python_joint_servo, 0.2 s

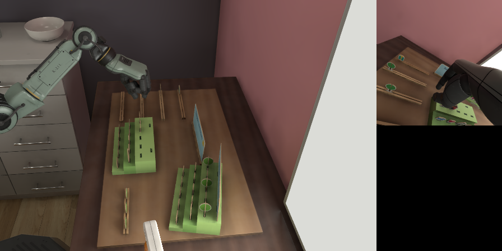R joints 19 12 113 -26 -88 33, 579 -254 135, 9 -10 -99, 50 -85 13, 2, tips 19 41 148, 21 72 150, 8 52 89, -13 48 80. Torso joints 719. Base. Camera -143 -947 797, 65 43 -63, 58 -82 3
arm.servo_j([0.330, 0.209, 1.974, -0.456, -1.536, 0.576])
arm.gripper.move(0.002)
arm.move_thumb(0.019, 0.041, 0.148)
arm.move_index(0.021, 0.072, 0.150)
arm.move_middle(0.008, 0.052, 0.089)
arm.move_ring(-0.013, 0.048, 0.080)
torso.move(0.719)
base.move(0.000, 0.000, 0.000)

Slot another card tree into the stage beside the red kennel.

arm.servo_j([0.233, 0.267, 1.889, -0.508, -1.548, 0.660])
base.move(0.000, 0.000, 0.001)
